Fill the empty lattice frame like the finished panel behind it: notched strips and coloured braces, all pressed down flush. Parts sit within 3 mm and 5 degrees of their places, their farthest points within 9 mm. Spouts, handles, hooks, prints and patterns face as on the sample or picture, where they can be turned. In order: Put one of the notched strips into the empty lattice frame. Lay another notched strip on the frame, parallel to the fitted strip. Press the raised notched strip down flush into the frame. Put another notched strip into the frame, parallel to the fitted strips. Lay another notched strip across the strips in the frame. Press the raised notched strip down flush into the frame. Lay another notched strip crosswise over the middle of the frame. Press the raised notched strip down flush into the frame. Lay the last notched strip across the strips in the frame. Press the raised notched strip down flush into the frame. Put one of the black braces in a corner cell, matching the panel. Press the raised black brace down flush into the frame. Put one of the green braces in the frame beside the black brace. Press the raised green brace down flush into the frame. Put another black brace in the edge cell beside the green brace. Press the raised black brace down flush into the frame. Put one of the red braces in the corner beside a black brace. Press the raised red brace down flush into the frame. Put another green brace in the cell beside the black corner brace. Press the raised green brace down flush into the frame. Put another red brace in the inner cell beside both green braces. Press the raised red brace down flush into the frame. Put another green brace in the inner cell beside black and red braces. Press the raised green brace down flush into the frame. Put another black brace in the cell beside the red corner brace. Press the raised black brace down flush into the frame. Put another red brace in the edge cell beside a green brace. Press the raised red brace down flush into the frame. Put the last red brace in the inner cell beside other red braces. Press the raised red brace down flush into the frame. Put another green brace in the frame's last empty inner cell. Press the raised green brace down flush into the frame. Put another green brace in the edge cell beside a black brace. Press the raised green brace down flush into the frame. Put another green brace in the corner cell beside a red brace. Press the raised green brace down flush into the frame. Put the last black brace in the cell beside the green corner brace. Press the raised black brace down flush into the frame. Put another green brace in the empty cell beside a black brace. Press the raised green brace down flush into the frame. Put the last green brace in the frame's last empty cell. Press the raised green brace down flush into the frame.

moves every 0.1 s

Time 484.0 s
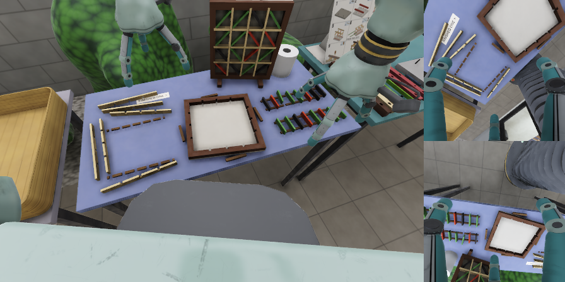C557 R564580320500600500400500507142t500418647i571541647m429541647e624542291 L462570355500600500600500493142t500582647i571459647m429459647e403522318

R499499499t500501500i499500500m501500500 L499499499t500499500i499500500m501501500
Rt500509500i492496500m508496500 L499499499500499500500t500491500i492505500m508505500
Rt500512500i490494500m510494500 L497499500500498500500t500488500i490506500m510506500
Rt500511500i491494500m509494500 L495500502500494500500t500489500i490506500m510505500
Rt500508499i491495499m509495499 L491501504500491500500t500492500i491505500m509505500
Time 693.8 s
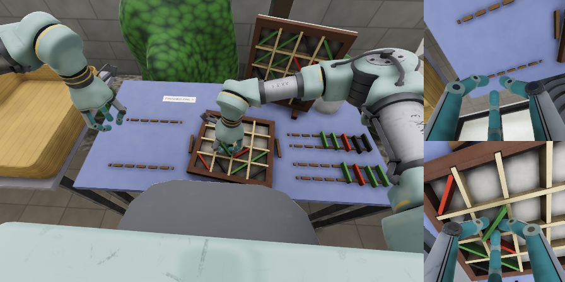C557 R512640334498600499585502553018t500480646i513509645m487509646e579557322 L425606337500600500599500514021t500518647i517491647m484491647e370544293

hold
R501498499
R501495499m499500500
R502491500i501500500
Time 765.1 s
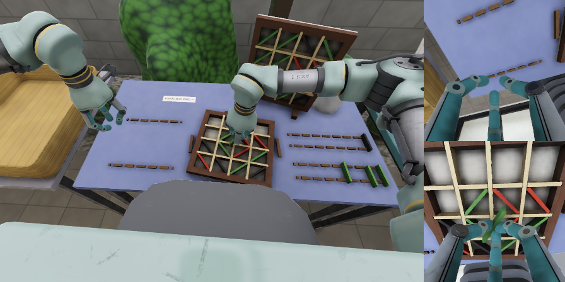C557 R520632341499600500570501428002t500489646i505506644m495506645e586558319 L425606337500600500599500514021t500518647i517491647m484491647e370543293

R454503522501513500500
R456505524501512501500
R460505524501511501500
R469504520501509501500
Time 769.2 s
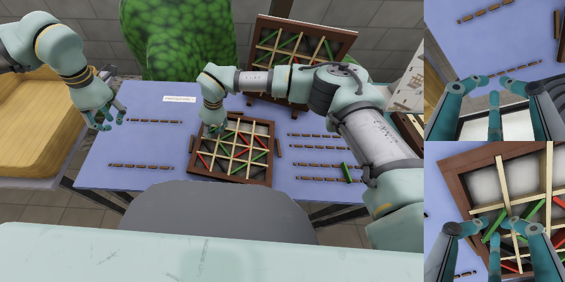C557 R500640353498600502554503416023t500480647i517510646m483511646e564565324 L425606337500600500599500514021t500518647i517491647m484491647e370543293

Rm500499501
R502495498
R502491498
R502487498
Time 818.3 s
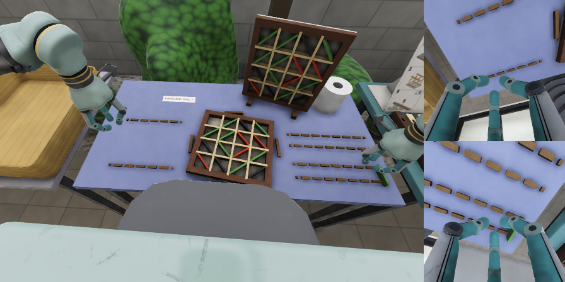C557 R633634316500600500599500483021t500482646i516510647m484510647e643550250 L424606337500600500599500514021t500518647i517491647m484491647e369544293

R546512478500490499500
R533509484500492500500
R518504491
hold
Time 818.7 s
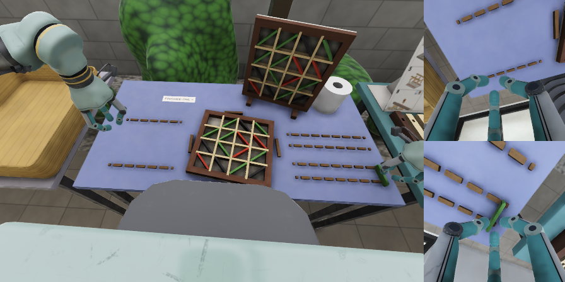C557 R646638310500600500600500493021t500482646i516510647m484510647e644551245 L424606337500600500599500514021t500518647i517491647m484491647e369544293

hold
hold
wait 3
R498499499
hold
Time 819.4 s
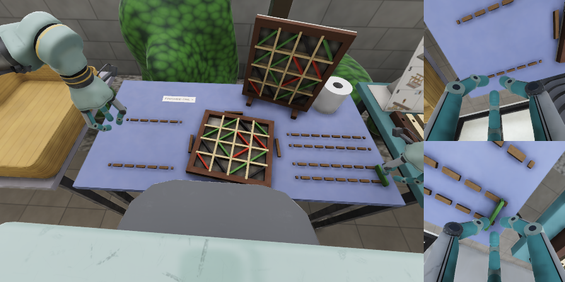C557 R646638310500600500600500494021t500482646i516510647m484510647e644551245 L424606337500600500599500514021t500518647i517491647m484491647e369544293

hold
R498498499
hold
R499498499
hold
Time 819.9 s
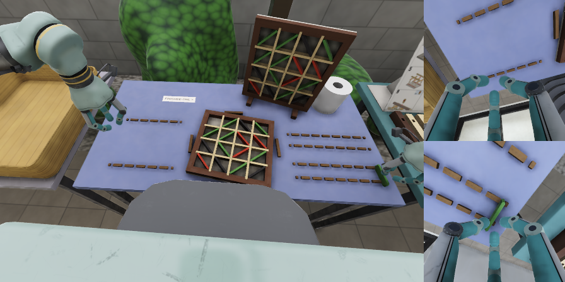C557 R646638310500600500600500494021t500482646i516510647m484510647e644551245 L424606337500600500599500514021t500518647i517491647m484491647e369544293

R500500501
R499504503500499499500
R499509504
R499513503
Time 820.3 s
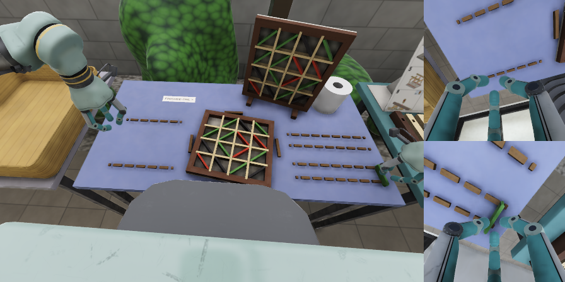C557 R646640311500600500600500494021t500482646i516510647m484510647e644552246 L424606337500600500599500514021t500518647i517491647m484491647e369544293

R500514501e499500512
R499512500
R500507499
hold
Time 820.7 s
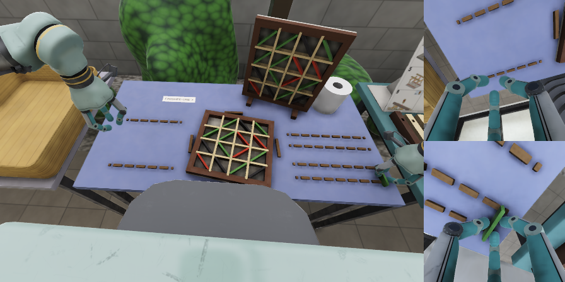C557 R646644311501600500600499494021t500482646i516510647m484510647e644552249 L424606337500600500599500514021t500518647i517491647m484491647e369544293

hold
hold
Rt500504501i495497500m505497500
hold
Rt500504500m505497499
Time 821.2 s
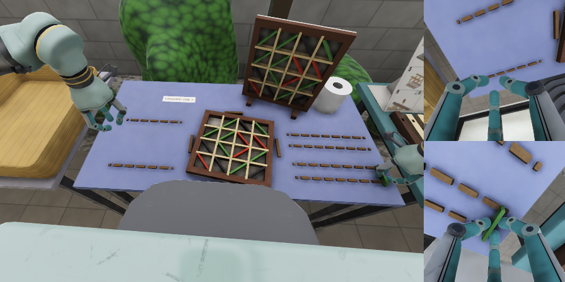C557 R646645311501600500600499494013t500485647i513508647m487508647e644552249 L424606337500600500599500514021t500518647i517491647m484491647e369544293

Rt500506499i495497499m506497499
Rt500501499i495497499m505497499
Ri495497500m500499500
Rt500506497i494496496m506495496
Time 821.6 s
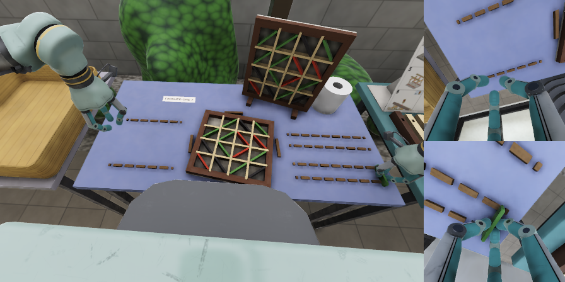C557 R646644311501600500600499494008t500485647i509506647m490506647e644552249 L424606337500600500599500514021t500518647i517491647m484491647e369544293

Rt500518491i484489488m517489488
Rt500526484i475484477m528483477
Rt500528482i474482476m528482475
Ri473482475m527482475
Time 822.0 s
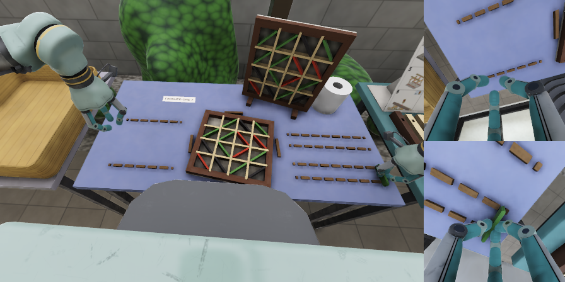C557 R646644311501600500600499494002t500488646i505505644m495505644e644552249 L424606337500600500599500514021t500518647i517491647m484491647e369544293

Rt500526483
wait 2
R499492499
R499485499
R498474500
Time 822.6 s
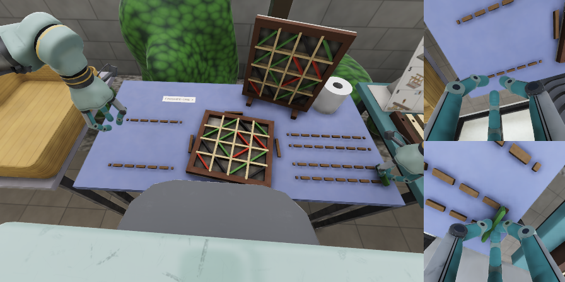C557 R646643311501600500600499494002t500488646i505505644m495505644e644552248 L424606337500600500599500514021t500518647i517491647m484491647e369544293

R495468501
R485469505500502500500
R472475510500505500500
R456485516500508500500
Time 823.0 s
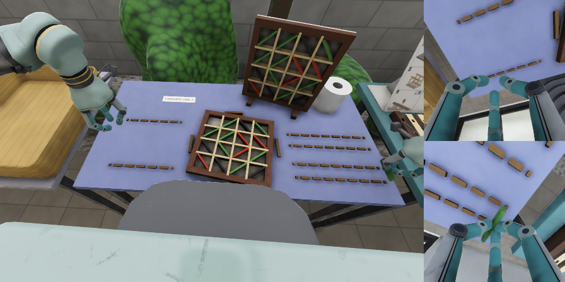C557 R642634313501600500600499493002t500488646i505505644m495505644e644550246 L424606337500600500599500514021t500518647i517491647m484491647e369544293

R443492522500511500500
R435496525500512500500e491494541 Le502500502
R431498526500513501500
R431498526500513501500
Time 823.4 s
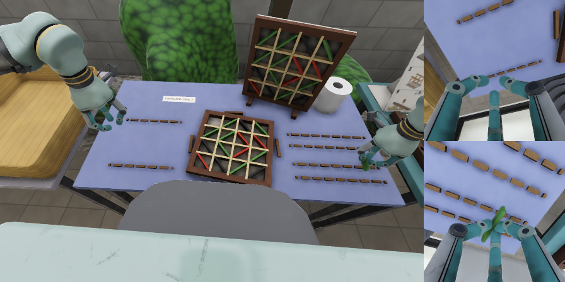C557 R623632320501600500598499480002t500488646i505505644m495505644e642548257 L424606337500600500599500514021t500518647i517491647m484491647e369544293

R431498526500513501500
R431499525500513501500
R431499526500513500500
R431499526500514500500
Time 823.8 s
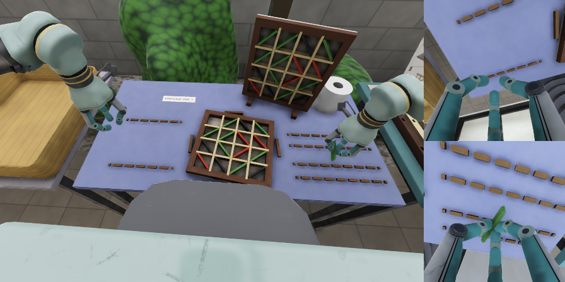C557 R601632329500600500594500466002t500488646i505505644m495505644e636548273 L424606337500600500599500514021t500518647i517491647m484491647e369544293

R430499526500514500500
R430499526501513501500e463504556
R431499526501513501500e460502553
R432498526501513501500
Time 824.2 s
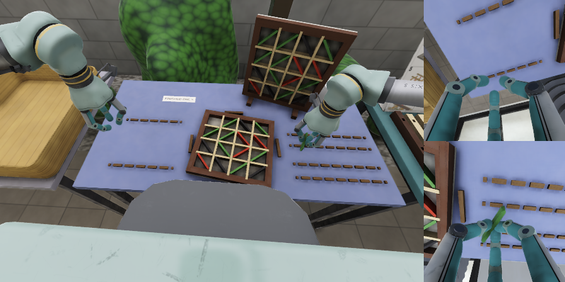C557 R578632338500600500588500452002t500488646i505505644m495505644e625549291 L424606337500600500599500514021t500518647i517491647m484491647e369544293

R432498526500513501500
R431498526500513500500
R431499526500513500500
R431499526501513500500
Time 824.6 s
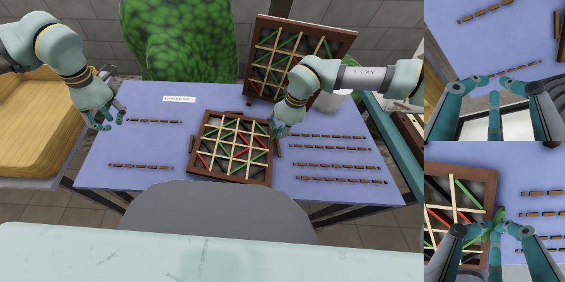C557 R556632347500600499580500440002t500488646i505505644m495505644e609550307 L424606337500600500599500514021t500518647i517491647m484491647e369544293

R432499526501513501500
R432499525501513501500
R432499526501513501500
R432501526501513500500
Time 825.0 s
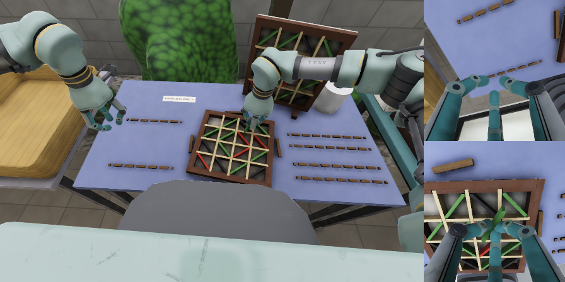C557 R534632356499600500570500429002t500488646i505505644m495505644e590553318 L425606337500600500599500514021t500518647i517491647m484491647e370544293

R432503525500513500500
R435505524500513500500
R439505523501512501500
R452505518501510501500
